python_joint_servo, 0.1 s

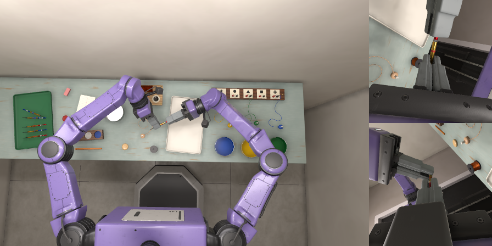R joints 85 39 73 80 152 84 151, 479 -34 157, -41 90 -17, -15 -25 -96, 4. L joints 87 26 87 76 99 110 -56, 459 23 153, -59 -42 -69, -69 -19 70, 6. Torso joints 724. Base. Camera 341 -89 1169, 13 -1 -99, 2 -100 1
right.servo_j([1.492, 0.682, 1.267, 1.401, 2.655, 1.462, 2.643])
right.gripper.move(0.004)
left.servo_j([1.521, 0.453, 1.525, 1.323, 1.727, 1.914, -0.976])
left.gripper.move(0.006)
torso.move(0.724)
base.move(0.000, 0.000, 0.000)

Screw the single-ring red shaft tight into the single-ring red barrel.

right.servo_j([1.540, 0.666, 1.196, 1.396, 2.712, 1.468, 2.982])
right.gripper.move(0.000)
left.servo_j([1.523, 0.453, 1.526, 1.323, 1.728, 1.915, -0.976])
left.gripper.move(0.000)
torso.move(0.723)
